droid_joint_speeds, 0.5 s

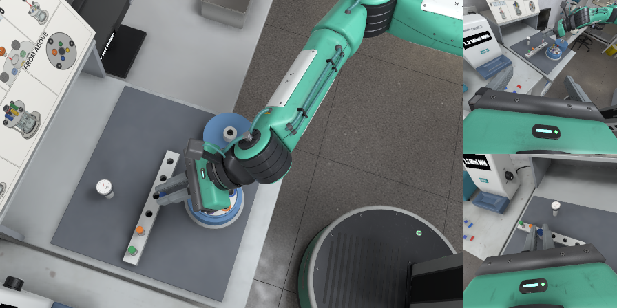R joints 77 18 -85 91 34 -60 -119, 736 60 141, 72 31 -62, 39 -92 0, 12. L joints 21 53 15 101 -73 87 -43, 560 427 268, 43 -80 -43, -88 -47 0, 110. Torso joints 691. Camera 629 253 909, 1 -36 -93, -97 -21 7

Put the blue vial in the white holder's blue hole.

[-0.09, 0.33, -0.03, 0.70, -0.17, -0.29, 0.26, 0.91, 0.00, 0.00, 0.00, -0.01, 0.00, 0.00, 0.00, 0.00, 0.000]
